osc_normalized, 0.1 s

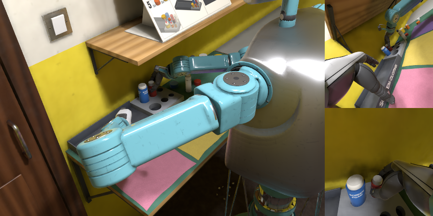R 634 -55 75, 41 40 -82, 74 -67 5, 28, tips 15 24 124, 21 67 125, 3 67 125. L 459 244 117, 27 -26 -93, -68 63 -37, 96, tips 15 12 123, 21 -106 124, 4 -106 125. Base. Camera -217 738 813, 57 -57 -60, -75 -66 -9

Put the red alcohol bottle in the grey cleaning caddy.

[0.000, 0.000, 0.000, 0.000, 0.000, 0.000, 0.29, 0.001, -0.018, 0.001, 0.001, 0.016, 0.001, 0.000, 0.016, 0.001, 0.000, 0.000, 0.000, 0.000, 0.000, 0.000, -1.00, 0.000, 0.000, 0.000, 0.000, 0.000, 0.000, 0.000, 0.000, 0.000, 0.000, 0.000, 0.000]
